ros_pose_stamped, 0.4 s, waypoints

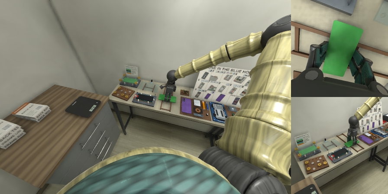R 640 -416 26, 0 0 -100, 83 -56 0, 71. Base. Head -19 46. Camera 126 -27 665, 66 -23 -72, -33 -95 0
pose: {position: {x: 0.6397, y: -0.4164, z: 0.0256}, orientation: {x: 0.884, y: 0.468, z: 0.000, w: 0.001}}
gripper: {position: 0.0714}
base: {forward: 0.0000, left: 0.0000, turn_left: 0.000}
head: {pan: -0.331, tilt: 0.802}

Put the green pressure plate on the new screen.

pose: {position: {x: 0.6420, y: -0.4106, z: 0.0621}, orientation: {x: 0.884, y: 0.468, z: 0.000, w: 0.001}}
gripper: {position: 0.0630}
head: {pan: -0.329, tilt: 0.802}
